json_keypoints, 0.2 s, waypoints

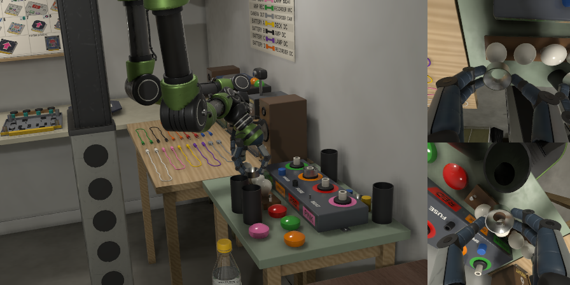R 364 55 110, 3 -3 -100, -78 62 -4, 41, tips 0 -29 145, 12 29 146, -12 28 146. L 370 209 112, -12 1 -99, -5 -100 0, 40, tips 0 28 145, 12 -29 146, -12 -29 147. Base. Camera -149 -1471 713, 24 92 -30, 96 -27 -6
{"right": {"points": [360.4, 58.4, 229.5, 387.8, 35.7, 111.0, 340.6, 73.5, 108.2], "thumb": [0.0, -29.2, 144.9], "index": [11.5, 28.5, 146.3], "middle": [-11.5, 28.5, 146.3]}, "left": {"points": [384.4, 208.3, 230.8, 368.8, 179.1, 111.5, 372.0, 239.4, 111.7], "thumb": [0.0, 28.3, 145.3], "index": [11.5, -28.9, 146.3], "middle": [-11.5, -29.4, 146.5]}, "base": [0.0, 0.0, 0.000]}

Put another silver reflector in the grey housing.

{"right": {"points": [427.5, 17.7, 241.8, 447.8, 1.5, 122.4, 411.3, 29.6, 121.2], "thumb": [0.0, -21.2, 143.0], "index": [11.5, 21.1, 144.6], "middle": [-11.5, 21.1, 144.6]}, "left": {"points": [444.2, 193.9, 239.8, 429.1, 171.7, 120.6, 431.2, 217.6, 120.7], "thumb": [0.0, 19.1, 143.2], "index": [11.5, -22.8, 145.1], "middle": [-11.5, -21.6, 144.8]}, "base": [-0.1, 0.0, 0.000]}
